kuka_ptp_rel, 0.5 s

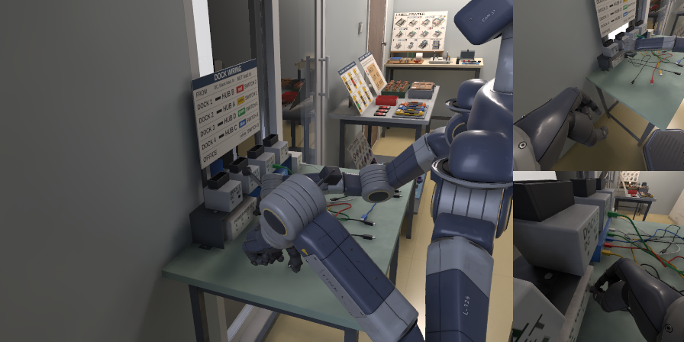R joints 8 52 -45 44 -14 -80 133, 697 -257 34, 55 -4 -83, -7 -100 0, 0, tips 12 41 122, 15 61 126, 6 45 63, -10 43 56, -22 42 51. L joints 84 63 -48 109 99 -101 3, 362 301 274, -15 -34 -93, -91 42 0, 14, tips 15 -26 124, 16 -68 126, 6 -43 74, -10 -41 66, -21 -39 59. Torso joints 551. Base. Camera 119 891 714, 41 -83 -38, -90 -42 -6

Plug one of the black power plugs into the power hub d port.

R: PTP_REL {A1 1.75, A2 -1.82, A3 -0.32, A4 3.58, A5 -0.67, A6 -1.15, A7 -0.59}
R: SET_thumb({thumb_x -2.2, thumb_y -7.1, thumb_z 7.1})
R: SET_index({index_x -2.3, index_y 5.8, index_z 7.3})
L: PTP_REL {A1 0.19, A2 -0.04, A3 0.12, A4 0.23, A5 0.14, A6 -0.09, A7 0.06}
